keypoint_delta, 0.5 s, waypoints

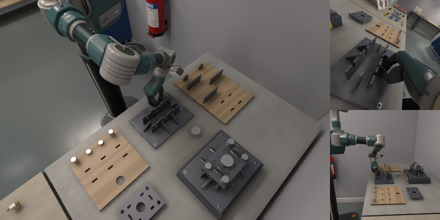R -50 751 510, 12 97 -23, -72 -7 -69, 0, tips 16 37 124, 24 53 125, 8 52 125, -10 42 56, -22 42 51. Base. Camera 1641, -2 84 53, 100 2 0

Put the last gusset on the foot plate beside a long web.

R500506501497500496503500502t500502499i499499499m499499499r500500500l500500500 B500500500
